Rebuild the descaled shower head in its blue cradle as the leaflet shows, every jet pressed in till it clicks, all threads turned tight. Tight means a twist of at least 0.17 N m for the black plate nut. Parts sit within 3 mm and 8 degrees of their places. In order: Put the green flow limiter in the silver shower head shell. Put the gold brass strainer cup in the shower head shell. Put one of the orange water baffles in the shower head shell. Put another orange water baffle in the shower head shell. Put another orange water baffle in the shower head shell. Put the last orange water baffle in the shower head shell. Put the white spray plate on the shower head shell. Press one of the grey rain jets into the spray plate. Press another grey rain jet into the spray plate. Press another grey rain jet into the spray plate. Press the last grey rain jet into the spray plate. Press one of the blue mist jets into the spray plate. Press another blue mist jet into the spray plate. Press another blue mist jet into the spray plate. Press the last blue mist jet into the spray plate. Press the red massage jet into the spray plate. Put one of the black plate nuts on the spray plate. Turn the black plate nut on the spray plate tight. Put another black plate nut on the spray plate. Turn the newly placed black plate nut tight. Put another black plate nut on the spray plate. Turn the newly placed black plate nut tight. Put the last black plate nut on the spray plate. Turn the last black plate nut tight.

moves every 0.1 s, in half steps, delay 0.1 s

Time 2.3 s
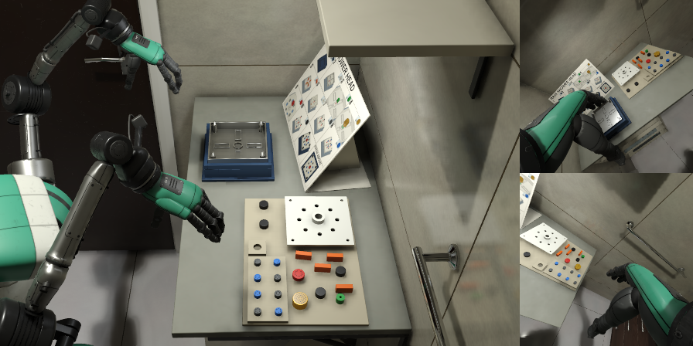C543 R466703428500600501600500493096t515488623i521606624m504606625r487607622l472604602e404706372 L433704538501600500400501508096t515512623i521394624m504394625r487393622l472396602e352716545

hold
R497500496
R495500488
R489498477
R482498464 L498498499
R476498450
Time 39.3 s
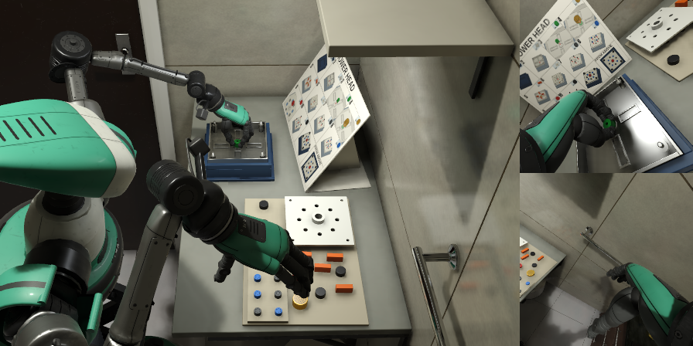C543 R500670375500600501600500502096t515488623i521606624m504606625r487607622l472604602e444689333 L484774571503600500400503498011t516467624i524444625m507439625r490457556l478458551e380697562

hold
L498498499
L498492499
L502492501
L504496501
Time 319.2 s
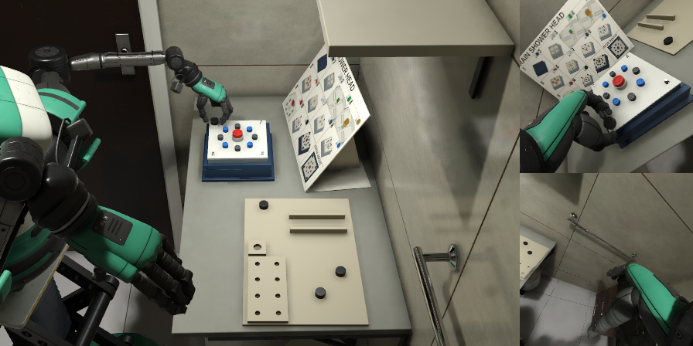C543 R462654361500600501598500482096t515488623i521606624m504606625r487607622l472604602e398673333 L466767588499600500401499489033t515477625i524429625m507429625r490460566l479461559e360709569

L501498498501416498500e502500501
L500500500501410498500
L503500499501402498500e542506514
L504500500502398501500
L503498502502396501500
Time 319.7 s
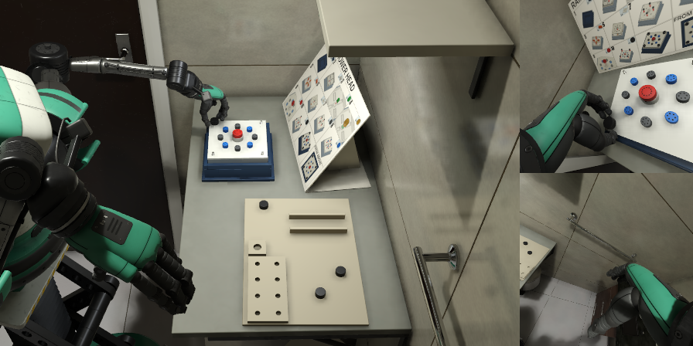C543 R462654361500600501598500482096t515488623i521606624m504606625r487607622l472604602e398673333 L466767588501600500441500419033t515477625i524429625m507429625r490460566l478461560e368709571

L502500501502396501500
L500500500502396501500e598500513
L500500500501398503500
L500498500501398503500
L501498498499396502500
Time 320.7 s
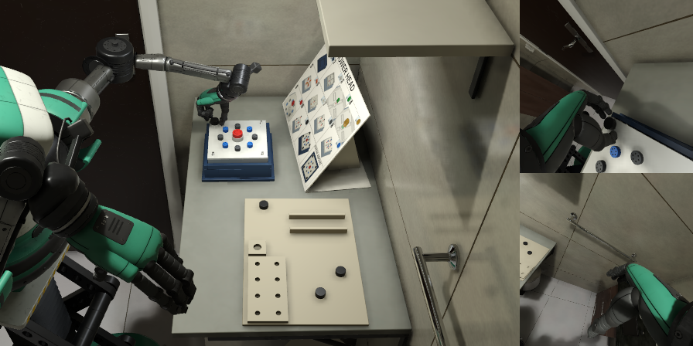C543 R462654361500600500598500482096t515488623i521606624m504606625r487607622l472604602e398674333 L467767588499600500587501450033t515477625i524429625m507429625r490460566l478461560e406706571

L500500500
hold
L500500500t500496500i500503500m500503500
Lt500494500i500505500m500505500
L497500501500502500500i500505500
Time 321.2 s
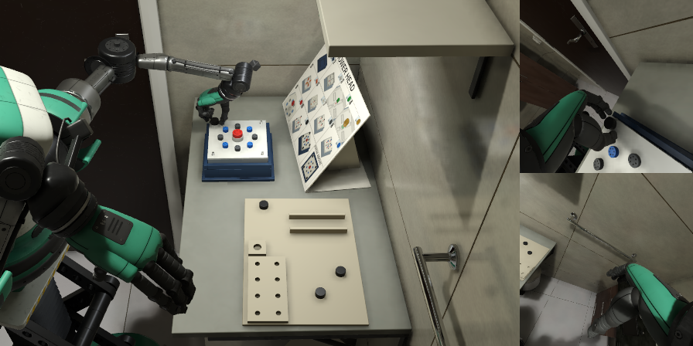C543 R462654361500600501598500482096t515488623i521606624m504606625r487607622l472604602e398674333 L467767588500600500587501451027t515474625i524432626m507432625r490460566l478461560e406706571

L497500501500504500500t500495500i500506500m500505500
Lt500495500i500506500m500505500
L500500500500502500500t499500500i500506500m500505500
L500500500500502500500t500497499i499502499m500501500
L500500500500504500500t500491497i499503498m499502498r500500499l501499499
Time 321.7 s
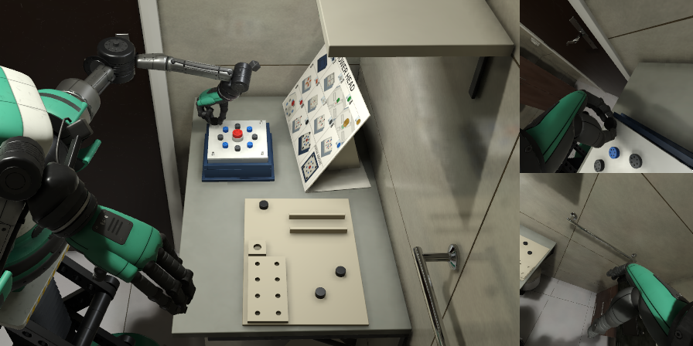C543 R462654361500600501598500482096t515488623i521606624m504606625r487607622l472604602e398674333 L466767588500600500586501449020t515472625i524437626m507437626r490460566l478461560e406706571

L501500498500506500500t501485496i499505498m499504498r500500497l501500497
L500500500500524500500t501483495i499508498m500506497l501500497
L498498499500546500500t501485496m500506498r500500497l501500497
L497498501498574499500t500486496r500500497l501500497
Re500498500 L498500499497598501500e423512510
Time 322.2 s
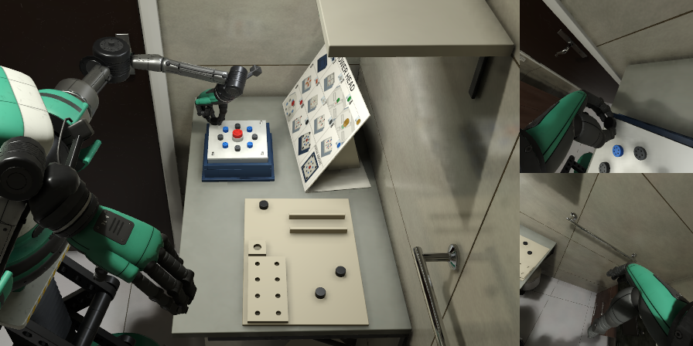C543 R462655361500600501598500482096t515488623i521606624m504606625r487607622l472604602e398674333 L466767588500600500565500424017t516469624i524437626m506437625r490460562l479461556e399707573

L498498499500608500500r500500497l500500498
L498500499500610500500
L498500499500610500500r500499497l500499498e395510495
L498500499498610499500
L498500499497610501500
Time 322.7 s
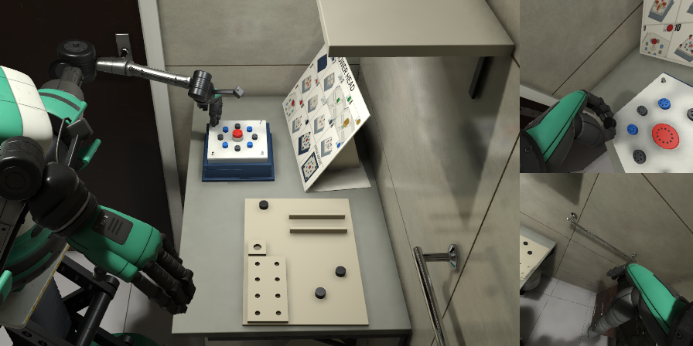C543 R462654361500600501598500482096t515488623i521606624m504606625r487607622l472604602e398673333 L466767588500600500470500404017t516469624i524438626m506437625r490460558l479460553e374709572

L497500501497610501500r500499498l500499499e416500478
L498500499498604499500
L498502499497598498500e463456489
L497502501497592498500r499498499l500499499e489432496
L499500502498582499500
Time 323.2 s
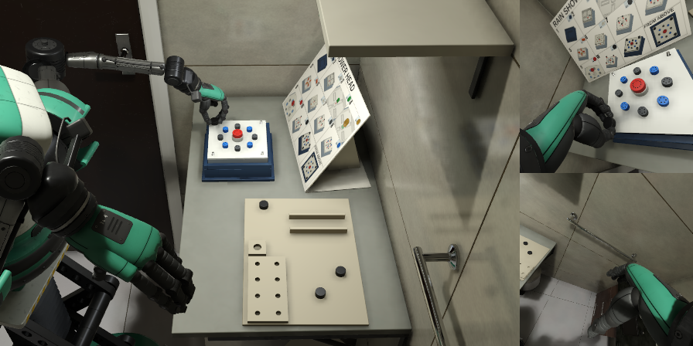C543 R462654361500600500598500482096t515488623i521606624m504606625r487607622l472604602e398673333 L466767588499600500405500468017t515468624i524437626m506436625r490458556l478459551e361701569

L499500502498576499500
L499500502497580501500
L499500502497588501500
L502500501497594501500
L502500501498602499500
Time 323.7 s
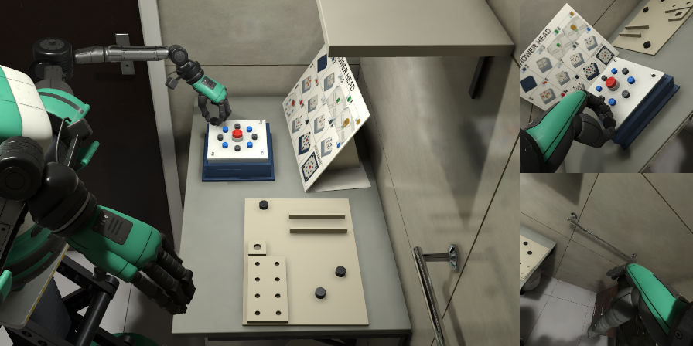C543 R462654361500600501598500482096t515488623i521606624m504606625r487607622l472604602e398673333 L466767588500600500409500542017t515469624i524438626m506437625r490457556l478458551e369708571

L500500500498608499500
L500500500500612500500
L500500500499612502500
L501500498499610502500
L501498498502610501500
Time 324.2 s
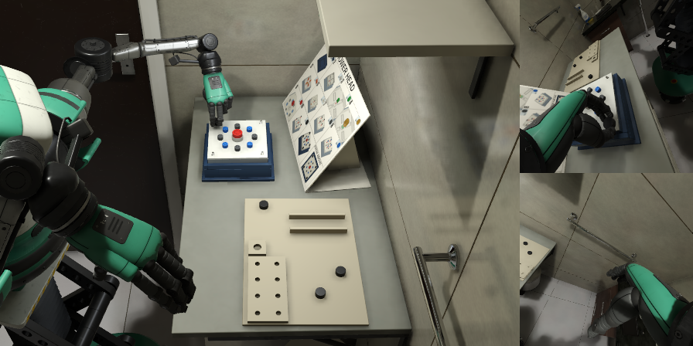C543 R462654361500600500598500482096t515488623i521606624m504606625r487607622l472604602e398673333 L466767589501600499487501599017t515469624i524438625m506437625r490457556l478458551e396707573

L501498498502612501500
L501498498501612503500
L501498498501610503500
L501498498501600503500
L500498500502580501500e519490495
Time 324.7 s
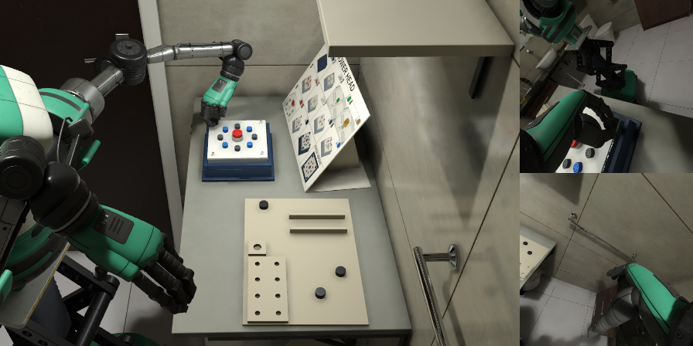C543 R462654361500600500598500482096t515488623i521606624m504606625r487607622l472604602e398673333 L466767588500600499575501566017t516469625i524438626m506437625r490457556l478458551e415706568

L498498499502552501500
L498498499502524501500
hold
hold
Lt499489497i499506498m500505498
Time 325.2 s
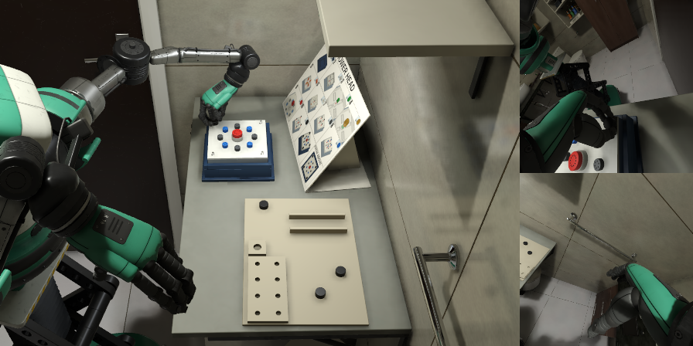C543 R462654361500600500598500482096t515488623i521606624m504606625r487607622l472604602e397673333 L466768588499600499589501546016t516469624i524438626m506437625r490457556l478458551e416705568

L498498499503496499500t500496499i499502499m500502499
L498496499503476499500t500501500i500499500m500499500
L498494499500454500500t500501500
L498496499500428500500t500501500i500498500m500498500
L498498499501408498500t501501500i500497500m500498500
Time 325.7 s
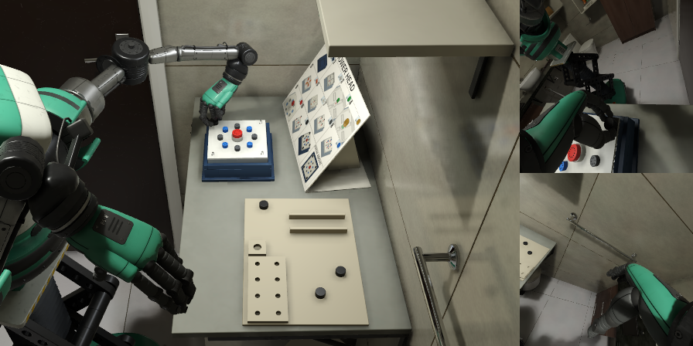C543 R462654361500600501598500482096t515488623i521606624m504606625r487607622l472604602e397673333 L466767588499600500570501572021t515472625i524436626m506436625r490457556l478458551e415705568

L497500501501400498500t501504500i500494500m500495500r500500501l500500501
L496500503501398498500t500506499i500494500m500495500r500500503l500502504
Re498500499 L497500501501398498500r500501503l500501503e410518521
L497500501501396498500t499502500m500498500r500502506l501502505
L499502497499396497500r500501504l500500503
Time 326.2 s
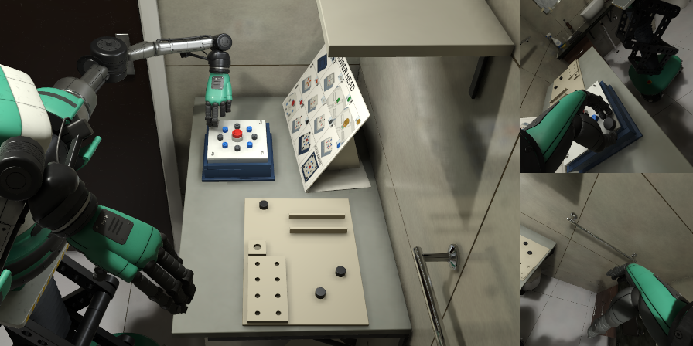C543 R462654361500600501598500482096t515488623i521606624m504606625r487607622l472604602e397673333 L466767588499600500484500599033t516478624i524429626m506430625r490459560l478460555e395708573

L498500499501398498500r500500504l500500503
L498498499501398498500t500499500r500500502l500500502e390522492
L498498499501398498500r500500502
L500498500502396497500r500500502l501500501
L500498500504398497500l501500501e423484482
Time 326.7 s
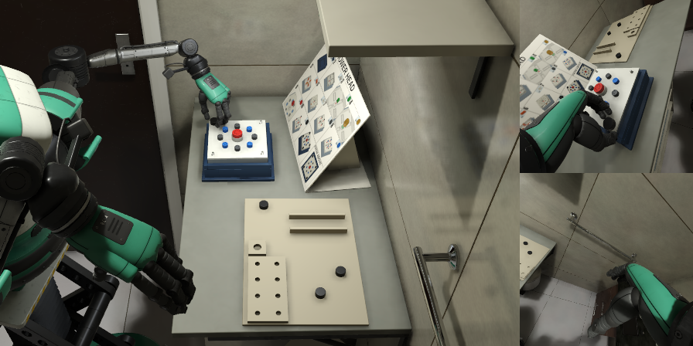C543 R462654361500600501598500482096t515488623i521606624m504606625r487607622l472604602e397673333 L466767588499600500411499545033t515477625i524429626m506430625r490459565l478460558e369712571

L501498498501406498500r500501501
L501498498501414498500r500501501
L501500498501420498500l500501501e481470494
L502500497501422498500e489492496
L503498499501420498500
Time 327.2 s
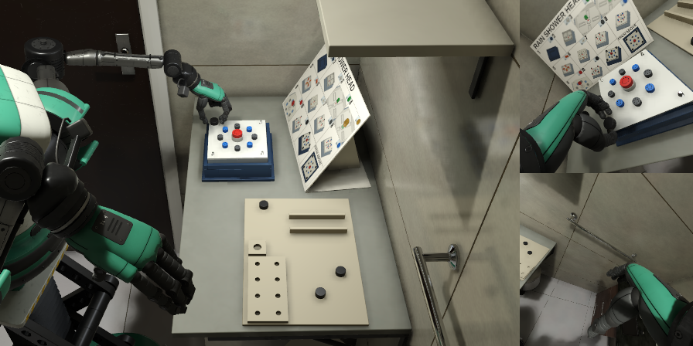C543 R462655361500600501598500482096t515488623i521606624m504606625r487607622l472604602e397673333 L466767588500600500405500468033t515477625i524429626m506430625r490460566l478461560e360705569

L502498501503410499500e523502508
L502498501502402501500
L502498501501398498500e561508518
L502500501503396499500
L502500501502396501500
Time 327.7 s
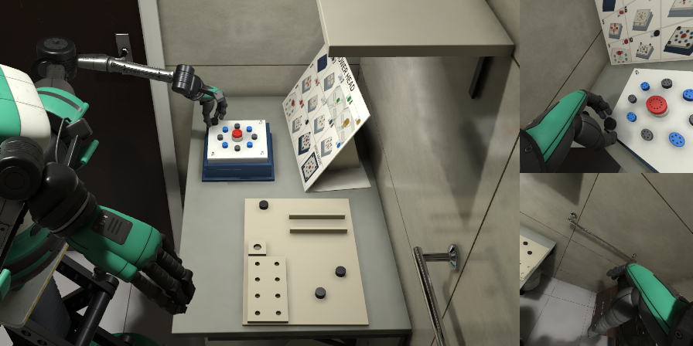C543 R462654361500600501598500482096t515488623i521606624m504606625r487607622l472604602e397673333 L466767588501600500464500407033t515477625i524429626m506430625r490460566l478461560e372706572

L502500501501396503500e601508512
L500498500501398503500
L501498498501398503500
L501500498499396502500
L500500500499398502500
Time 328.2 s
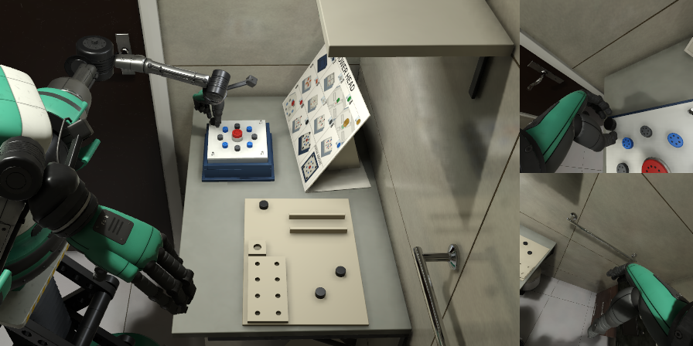C543 R462654361500600500598500482096t515488623i521606624m504606625r487607622l472604602e397673333 L466767588501600500554500416033t515477625i524429626m506430625r490460566l478461560e396706573

L498498499501414503500
L500498500502436501500
L500498500500464500500
hold
hold
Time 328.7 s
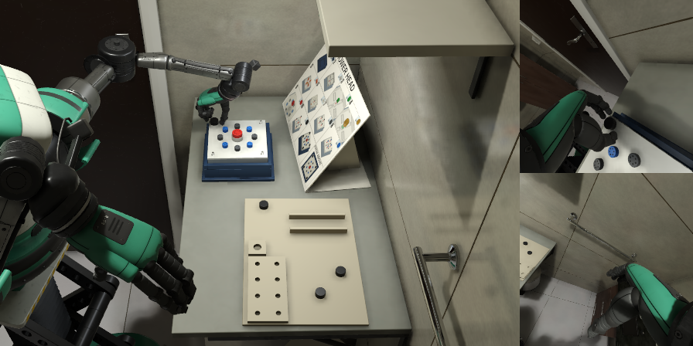C543 R462654361500600500598500482096t515488623i521606624m504606625r487607622l472604602e397673333 L466767588500600500588500452033t515477625i524429626m506430625r490460566l478461560e406705571

hold
L498500499t500497500i499503500m500502500
L498502499500502500500t500494500i499506500m500505500
hold
L498500499500504500500t500495500i500506500m500505500
Lt500495500i500506500m500505500
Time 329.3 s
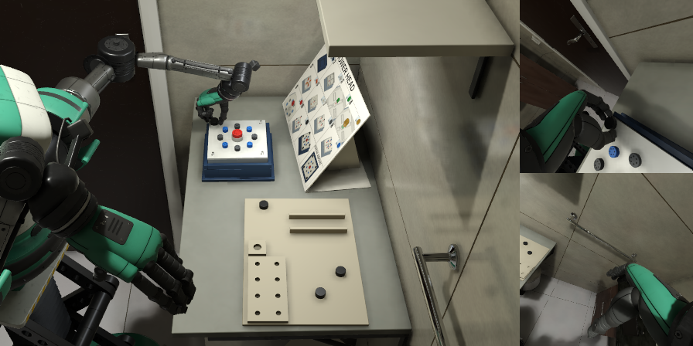C543 R462654361500600501598500482096t515488623i521606624m504606625r487607622l472604602e397673333 L466767588500600500587500451023t515472625i523434626m506434625r490460566l478461560e406705571

L500498500500502500500i500501500m500505500
L500498500500502500500t500498499i500503499m500501500
L500500500500506500500t500493498i499505499m500502499r500500499l501500499
L500500500500524500500t501488497i499508498m500504498r500500497l501500497
L500500500500548500500i499507498
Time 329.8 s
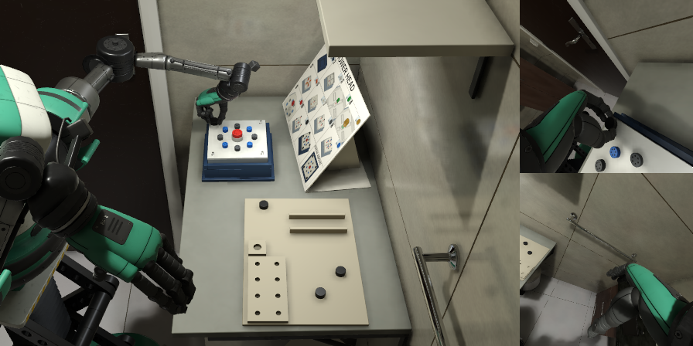C543 R462654361500600501598500482096t515488623i521606624m504606625r487607622l472604602e397673333 L466767588500600500584500446019t516470625i524436626m506437625r490460566l479461559e404705572

L500500500500576500500i499508498m500505498r500500497l501500497
L500498500500598500500t500489497r500500497l501499497e424506513
L498500499497606501500t500488497
L498500499497608501500t500486496i499508498m500506498r500500497l500500498e402508503
L500500500500610500500t501485495i498509497m500507497r500499497l500500498
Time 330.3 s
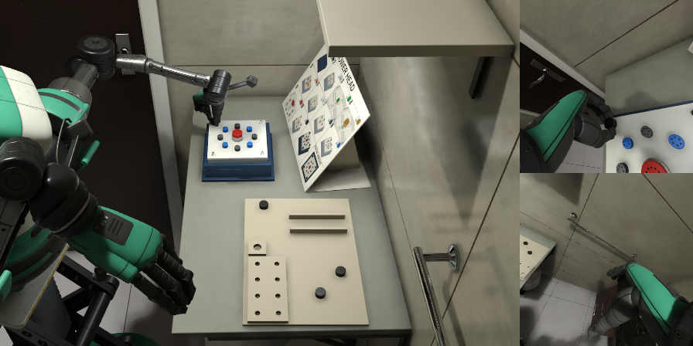C543 R462655361500600501598500482096t515488623i521606624m504606625r487607622l472604602e397673333 L466767588500600500521500402018t516470625i524437626m506437625r490460561l479460555e385707574

L498500499500610500500l500500498
L498500499498610499500r500499498l500499498e401500481
L498500499497610501500r500499498
L498502499498604499500
L498502499498596499500e466456488
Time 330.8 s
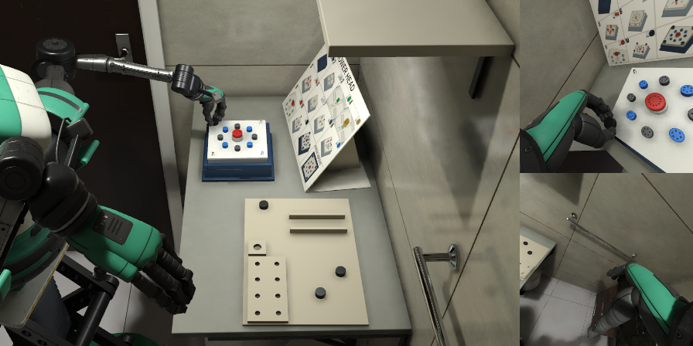C543 R462654361500600501598500482096t515488623i521606624m504606625r487607622l472604602e397673333 L466767588499600501428500431017t516469624i524437626m506437625r490459557l479460552e362705570

L498500499496586500500t500486496r500499499l500499499e496436495
L500500500497578501500
L500500500498574499500
L499500502497576498500
L500500500496582500500
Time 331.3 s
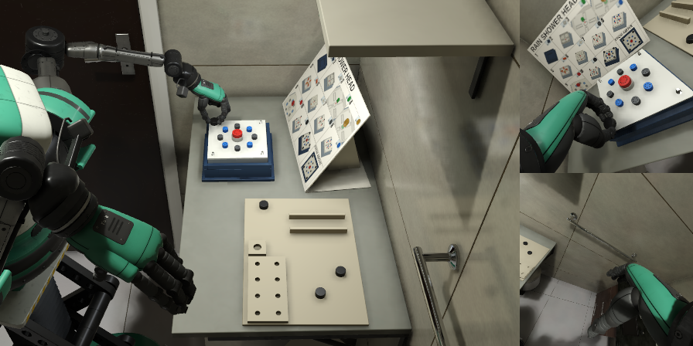C543 R462654361500600501598500482096t515488623i521606624m504606625r487607622l472604602e397673333 L466767588500600501400500499017t516469624i523437626m506437625r490458556l478459551e363701570

L500500500498590499500
L500500500500600500500
L500500500500606500500
L500500500499610502500
L500500500499612502500
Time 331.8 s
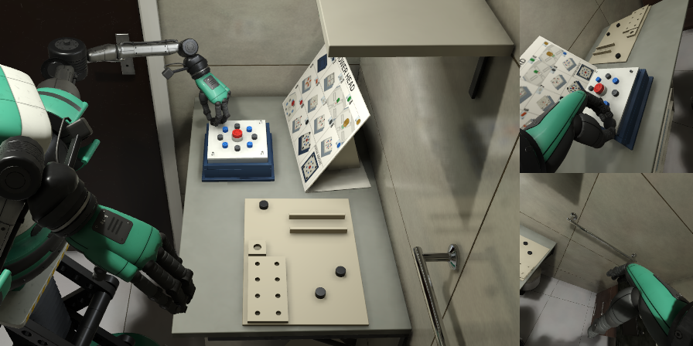C543 R462654361500600501598500482096t515488623i521606624m504606625r487607622l472604602e397673333 L466767588500600500436500576017t516469624i523437626m506437625r490458556l478459551e382707574

L500500500499612502500
L499500497499610502500
L499500497499610502500
L499498497499610502500
L501498498501610503500
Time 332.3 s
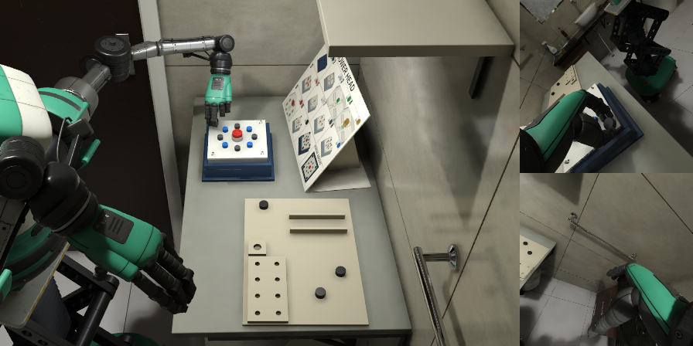C543 R462654361500600500598500482096t515488623i521606624m504606625r487607622l472604602e397673333 L466767588501600499531501595017t516470625i523438626m506438625r490458556l478459551e409706570

L500498500502606501500
L498498499502586501500e524492493
L498498499501562503500
L498500499502532501500
L498502499502512501500t498485495m500505498r499499499
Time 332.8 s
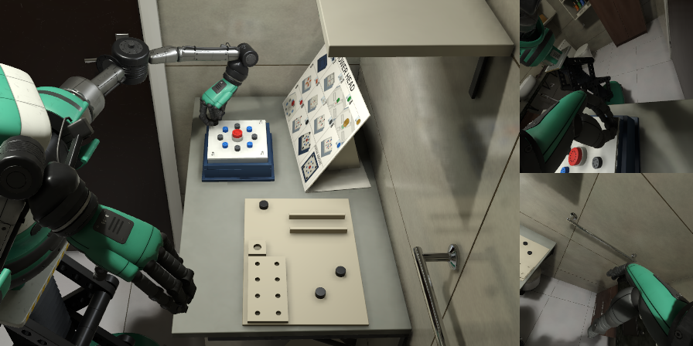C543 R462654361500600500598500482096t515488623i521606624m504606625r487607622l472604602e397673333 L466767588500600499588501548017t516470625i523438626m506438625r490458556l478459551e416705568

hold
hold
L498498499503498499500t499489497i500506498m500504498
L498498499503494499500t500497500i500502500m500501500
L498498499502476501500t501500500i500499500m500499500
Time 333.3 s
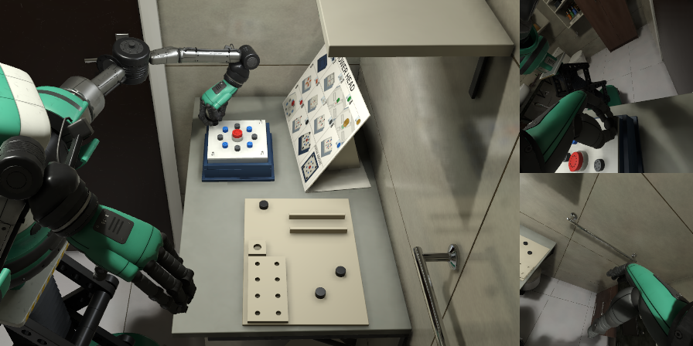C543 R462654361500600500598500482096t515488623i521606624m504606625r487607622l472604602e397673333 L466767588500600499588500547018t516470624i524438626m506438625r490457556l478459551e415705568

L497496501502454501500t501501500i499498500m500499500
L499498502501428498500t500501500i499498500m500498500
L499500502501408498500t500501500i500497500m500497500
L496500503501400498500t500505499i500493499m500494500r500501502l500500501
L496500503503398499500r500502504l500501504
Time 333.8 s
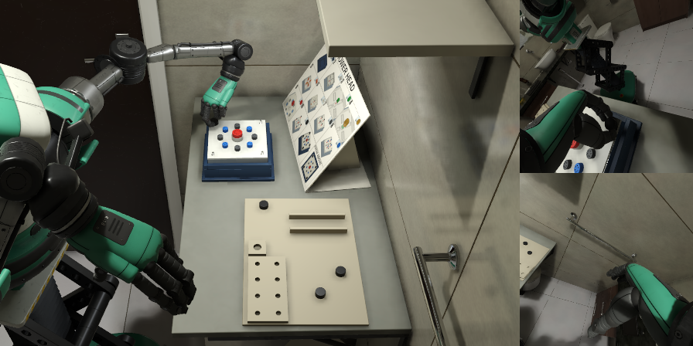C543 R462654361500600501598500482096t515488623i521606624m504606625r487607622l472604602e397673333 L466767588500600500548500588024t516473625i523434626m506434625r490457556l478459551e410705570

Re498500499 L497500501501396498500i500496500m500496500r501503504l500501503e412510522
L498500499501396498500t499501500r500501505l501502505
L497502496499396497500l501500503
L496500500501396498500i500501500r500501503l500499503
L498498499501396498500r500500502l500500502
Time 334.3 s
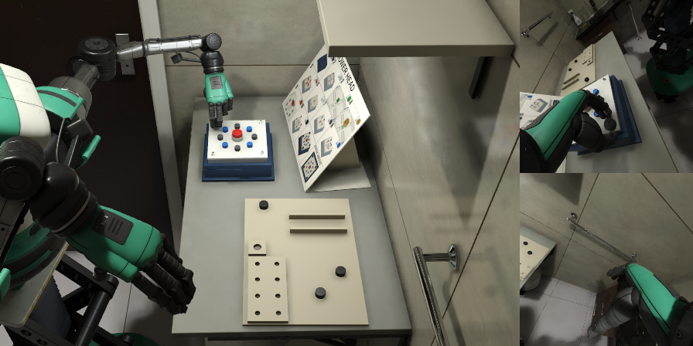C543 R462654361500600501598500482096t515488623i521606624m504606625r487607622l472604602e397673333 L466767588500600500458500591033t515477624i524429626m506430625r490460562l478460557e384708574

L500498500501396498500r500500502e401506489
L500500500501396498500r500500502
L501500498502400497500r500500502l501500501
L499498497502410497500l501500501
L499496497502418497500e467454489
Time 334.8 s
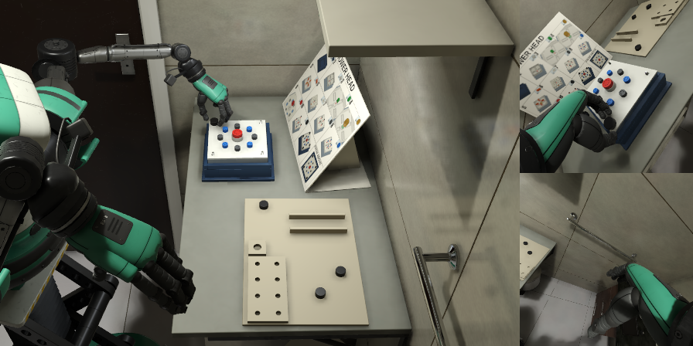C543 R462654361500600500598500482096t515488623i521606624m504606625r487607622l472604602e397673333 L466767588500600500402500520033t515477624i524430626m506429625r490460565l479460559e364703570

L501498498501424498500l500501501
L501500498500426500500e495476497
L501500498500426500500
L503498499503420499500e513504505
L503498499503412499500
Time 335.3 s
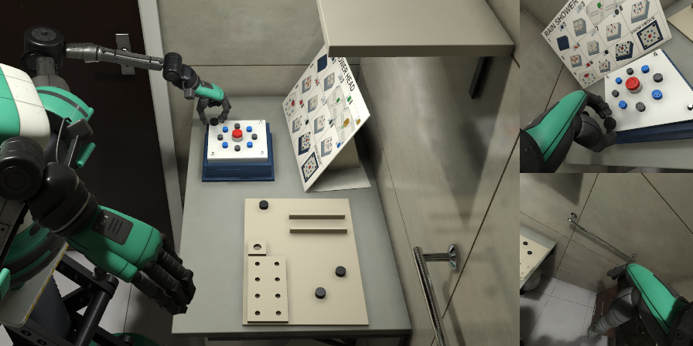C543 R462654361500600501598500482096t515488623i521606624m504606625r487607622l472604602e397673333 L466767588500600500412500452033t515477624i524430626m506429625r490460566l479461560e363697570

L502498501501404498500
L502498501501398498500e568518517
L502498501502396501500
L502500501502396501500
L502500501502396501500
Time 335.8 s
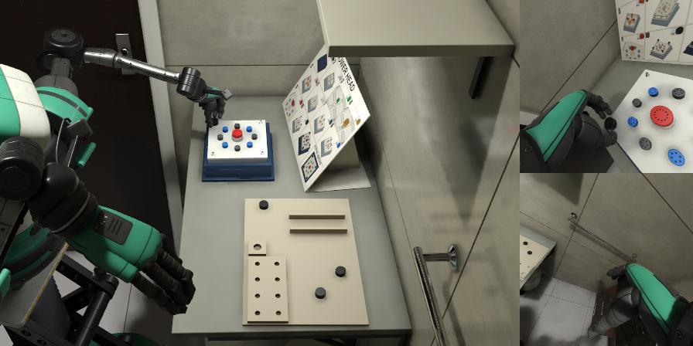C543 R462654361500600500598500482096t515488623i521606624m504606625r487607622l472604602e397673333 L466767588501600500482500402033t515477624i524430626m506429625r490460566l479461560e380701573

L501500498501398503500
L499498497499398502500
L498498499499396502500
L500498500499406502500
L501500498499424502500
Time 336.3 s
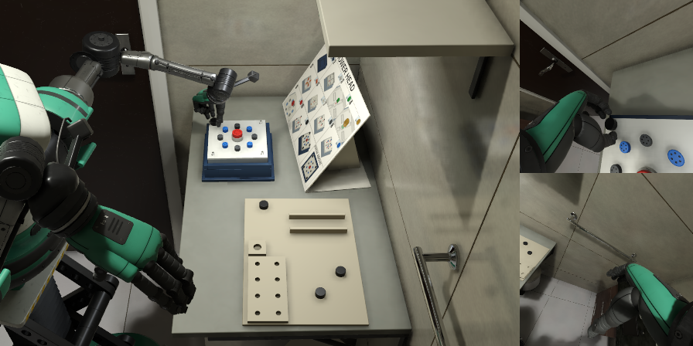C543 R462654361500600500598500482096t515488623i521606624m504606625r487607622l472604602e397673333 L466767588500600500569500427033t515477624i524430626m506429625r490460566l479461560e402704572

L501500498500450500500
L498498499500476500500
hold
hold
L500500500
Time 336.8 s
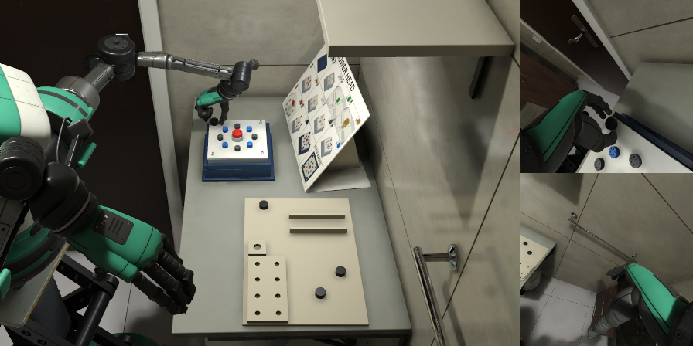C543 R462654361500600501598500482096t515488623i521606624m504606625r487607622l472604602e397673333 L466766588500600500588500452033t515477624i524430626m506429625r490460566l479461560e406705571

hold
hold
L500502500
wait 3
L499502502500502500500t500495500i500505500m500504500
L499504502
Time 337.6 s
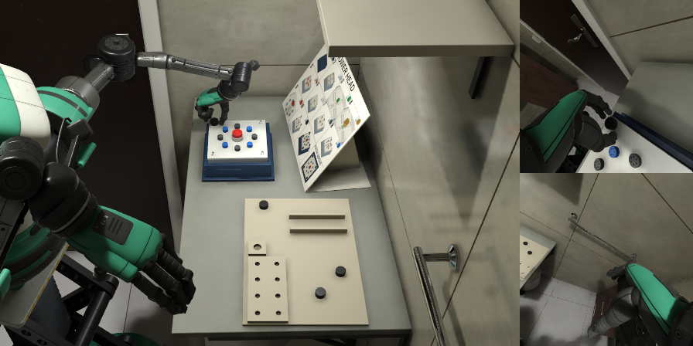C543 R462654361500600501598500482096t515488623i521606624m504606625r487607622l472604602e397673333 L466767588500600500587500452032t515477624i524430626m506430625r490460566l479461560e406705571

L500502500500502500500i500506500m500504500
L500500500500502500500t500496500i500506500m500504500
L500500500500504500500t500496500i500506500m500504500
Lt500496500i500501499m500504500
L500500500500502500500t500501500i500500499m500505500
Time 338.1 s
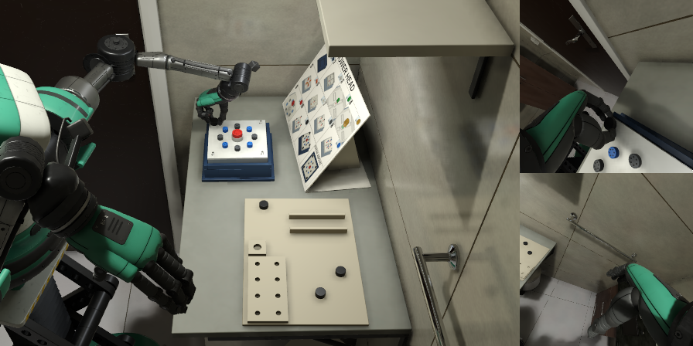C543 R462654361500600501598500482096t515488623i521606624m504606625r487607622l472604602e397673333 L466767588500600500586500449020t515471625i524437626m506436625r490460566l479461560e406705571

L500500500500506500500t500496499i499505499m500501500l500500499
L500500500500524500500t501490497i499508498m500503498r500499498l500499498
L501498498500546500500t501489497r500500497l501500497
L501498498500576500500i499507498m500503498r500500497l501499497
L500500500500598500500r500500497e429494513
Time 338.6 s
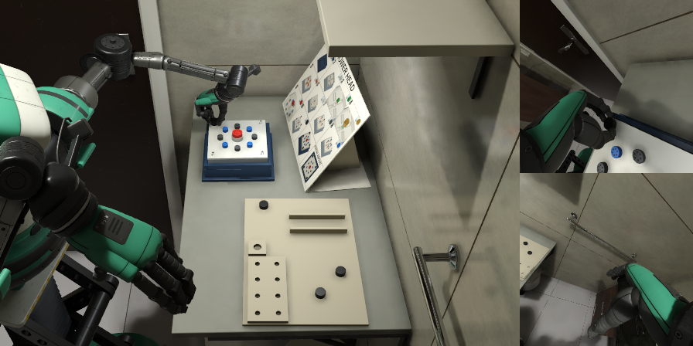C543 R462654361500600500598500482096t515488623i521606624m504606625r487607622l472604602e397673333 L466768588500600500571500430018t515470624i524438626m506437625r490460564l479461558e400703573

L500498500497608501500m500504498r500500497l501500498
L498498499497608501500t501488497i499508498r500500497l500500498e404492504
L498500499500610500500t501487496m500505498r500500497l500500498
L499500497500610500500t501486496i499509497r500499497l500500498
L498500499497610501500l500499498e406486484
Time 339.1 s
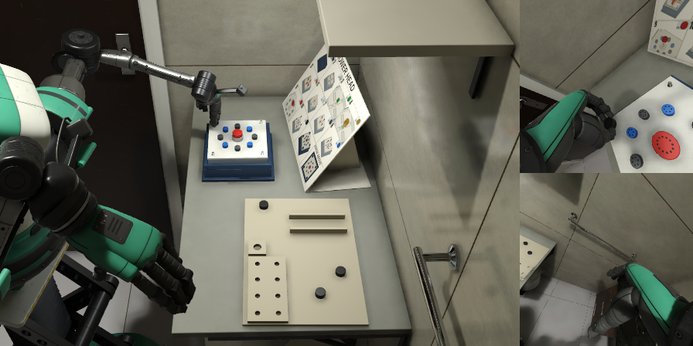C543 R462654361500600500598500482096t515488623i521606624m504606625r487607622l472604602e397673333 L466768588500600501480500402017t515470624i524438626m506437624r490460559l479460554e375700573

L498500499497608501500r500499498l500499498
L498500499498598499500l500499498
L498500499498588499500
L497500501497580501500m500506498r499499499l500499499
L497500501497574501500
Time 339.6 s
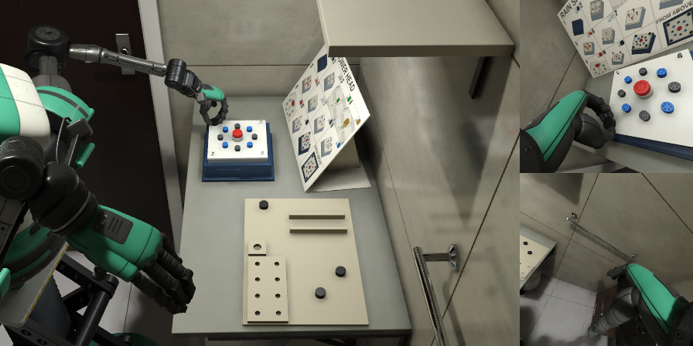C543 R462654361500600500598500482096t515488623i521606624m504606625r487607622l472604602e397673333 L466768588499600501410500456017t515469624i525438625m506437625r490459557l478459551e363695569

L499500502498570499500e499520502
L499500502497572498500r500498499
L499500502497580501500
L499500502497586501500
L500500500497596501500
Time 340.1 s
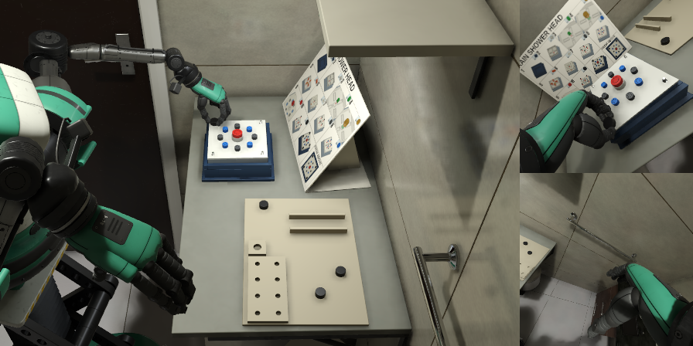C543 R462654361500600501598500482096t515488623i521606624m504606625r487607622l472604602e397673333 L466768588500600500403500523016t516469624i525438625m506437625r490457556l478458551e367704571

L500500500500604500500
L500498500500610500500
L500498500500610500500
L500498500499610502500
L500498500499612502500
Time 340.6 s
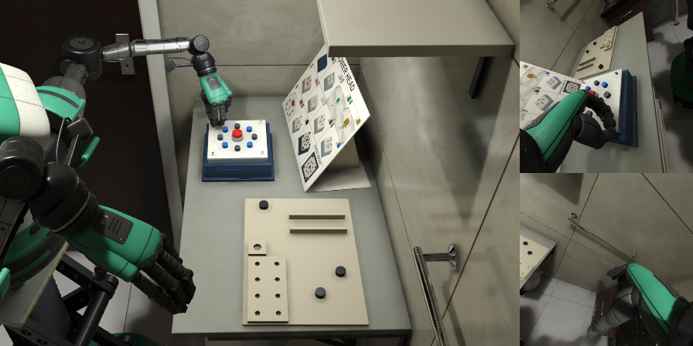C543 R462654361500600500598500482096t515488623i521606624m504606625r487607622l472604602e397673333 L466768589501600500463501593016t516469624i525438625m506437625r490457556l478458551e392706574

L500498500499612502500
L498498499502610501500
L498498499502610501500
L500498500501610503500
L500498500501594503500
